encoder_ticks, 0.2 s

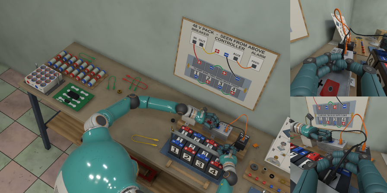R joints 69 57 -35 85 -66 30 -139, 692 -116 159, 57 80 -19, 82 -57 7, 0, tips 0 3 123, 12 -5 127, -12 -7 126. L joints 83 47 -52 79 -115 19 -81, 750 36 145, 72 -65 -24, -67 -74 0, 0, tips 0 1 124, 12 -2 132, -12 3 127. Torso joints 423. Base. Camera -237 -764 1603, 35 59 -73, 89 -46 5
2832,2692,1647,3011,1297,2386,463,0,0,3,123,12,-5,127,-12,-7,126,2990,2584,1455,2943,737,2260,1122,0,0,1,124,12,-2,132,-12,3,127,423,0,0,2048

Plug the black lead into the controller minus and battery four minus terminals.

2832,2692,1647,3011,1297,2386,463,0,0,15,114,12,-17,117,-12,-17,118,2989,2583,1455,2943,734,2261,1124,0,0,8,128,12,1,130,-12,-4,130,423,0,0,2048
